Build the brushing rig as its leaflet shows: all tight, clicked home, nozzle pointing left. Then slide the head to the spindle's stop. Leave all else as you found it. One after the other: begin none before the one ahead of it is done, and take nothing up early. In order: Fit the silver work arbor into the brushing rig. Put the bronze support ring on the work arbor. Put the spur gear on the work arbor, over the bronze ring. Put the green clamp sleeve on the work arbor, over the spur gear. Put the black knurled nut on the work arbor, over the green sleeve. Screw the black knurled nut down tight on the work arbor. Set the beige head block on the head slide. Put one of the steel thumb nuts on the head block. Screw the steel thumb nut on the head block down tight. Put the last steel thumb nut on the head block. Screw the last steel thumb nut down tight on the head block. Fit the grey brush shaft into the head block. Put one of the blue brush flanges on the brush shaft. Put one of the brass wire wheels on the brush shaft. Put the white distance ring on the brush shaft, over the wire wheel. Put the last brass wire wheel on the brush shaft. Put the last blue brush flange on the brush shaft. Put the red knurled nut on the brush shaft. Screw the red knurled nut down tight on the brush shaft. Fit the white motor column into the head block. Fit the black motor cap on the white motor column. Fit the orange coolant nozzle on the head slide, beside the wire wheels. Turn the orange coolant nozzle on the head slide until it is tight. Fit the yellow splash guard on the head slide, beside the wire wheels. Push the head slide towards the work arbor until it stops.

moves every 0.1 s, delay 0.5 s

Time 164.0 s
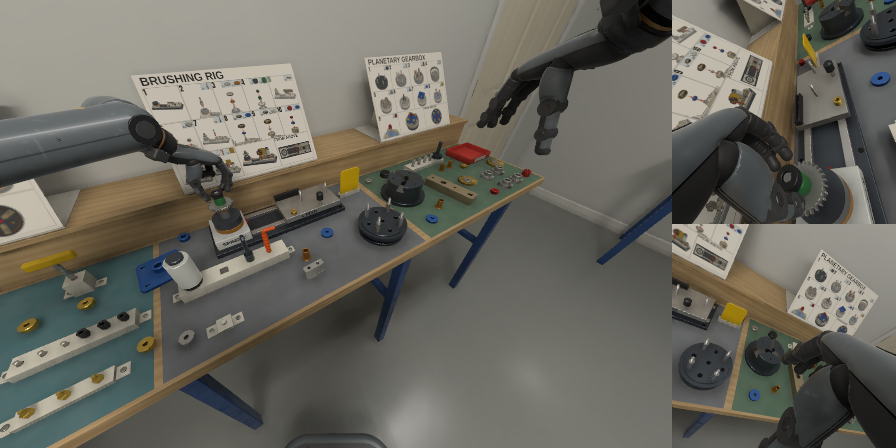C542 R573533344500600501482499598096t517487622i529606623m506607625r482607621e622525252 L423581370499600499454499411036t517479623i526425624m506427625r487458562e382528266 E500542

L500500501500444501500
L500499501500443501500
L500500501500444501500t500496500i500505500m500504500e532497541
L499499500500444501500t500491500i499506500m500505500
L500499499499450501500t500495500i499506500m500505500
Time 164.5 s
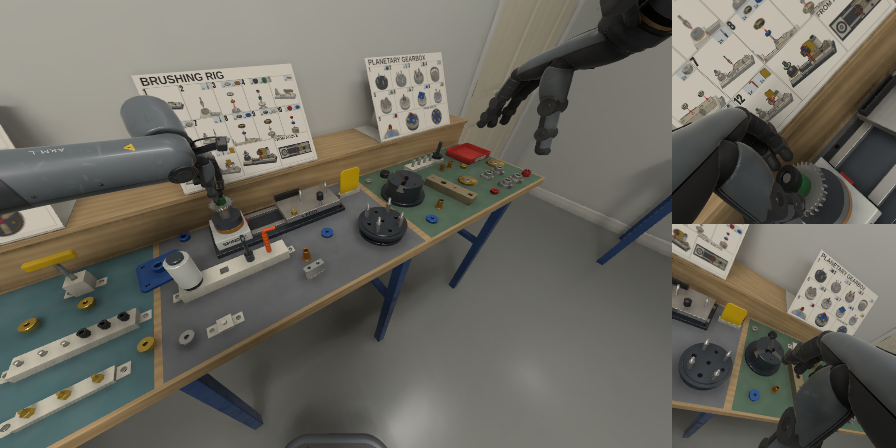C542 R573533344500600501482499598096t517487622i529606623m506607625r482607621e622525252 L423581371501600500539499408036t517480623i526427625m506427625r487460566e383528268 E500542

L500499499499472501500t500501500i499506500m500505500
L500500500499498501500m500505500
L499500499500526501500t500496499i500502499m500501499
L499500499500546500500t501490499i500503499m500502499r500500498e472497471
L500500499500554500500t501486497i500504498m500503498r500500497
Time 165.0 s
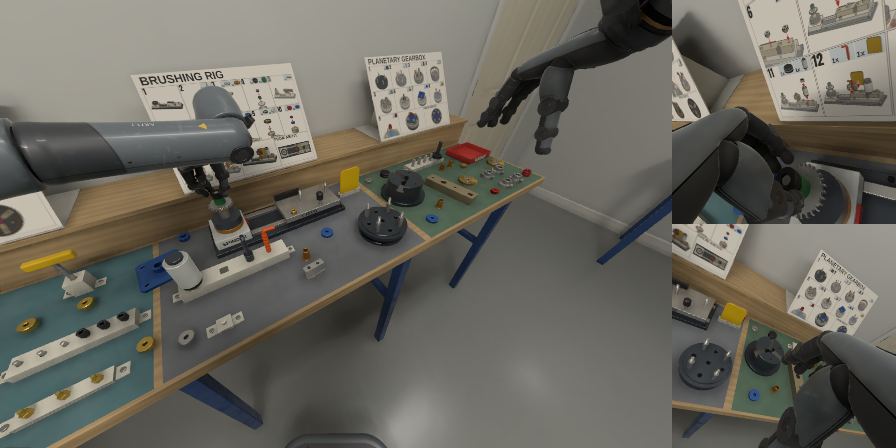C542 R573532344500600501482499598096t517487622i529606623m506607625r482607621e622525252 L423580371501600501599499486027t517475624i525431625m506431625r487460566e397526287 E500542

L501500499500556500500m500504499
L500500499500557500500i500505498m500506498r500500497e473502460
L499500500500556500500t499490498r500500497
L499500500501554500500
L499500500501552500500i500505499r500500497
